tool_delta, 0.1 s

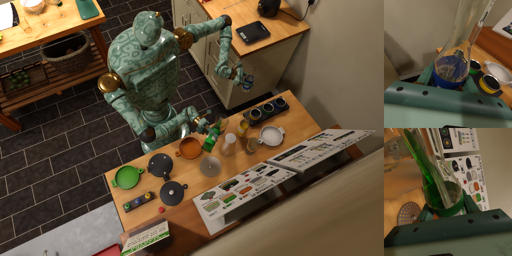R 126 1263 555, 68 3 -73, -1 -100 -6, 57. L 376 1302 970, 93 34 -12, -14 2 -99, 57. Base. Camera 1444, 0 90 44, 100 0 0

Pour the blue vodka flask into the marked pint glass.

R500506499499500495490 L501500499500500500490 B500500500
